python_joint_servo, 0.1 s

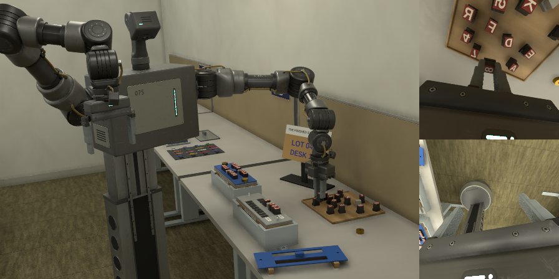R joints -29 140 48 121 -70 39 161, 421 -318 429, 0 0 -100, 0 -100 0, 110. L joints 87 62 -114 97 -63 -5 28, 452 479 65, 0 0 -100, 99 -11 0, 18. Torso joints 836. Base. Camera 1559 -852 750, -77 58 -26, 61 79 -6
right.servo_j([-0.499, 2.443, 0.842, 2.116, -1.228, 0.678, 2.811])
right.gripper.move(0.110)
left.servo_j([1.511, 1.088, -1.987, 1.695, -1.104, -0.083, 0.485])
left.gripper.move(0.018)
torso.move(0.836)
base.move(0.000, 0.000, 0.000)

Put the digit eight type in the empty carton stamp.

right.servo_j([-0.498, 2.442, 0.840, 2.113, -1.230, 0.679, 2.806])
left.servo_j([1.603, 1.067, -2.016, 1.844, -1.159, -0.095, 0.370])
left.gripper.move(0.010)
torso.move(0.835)
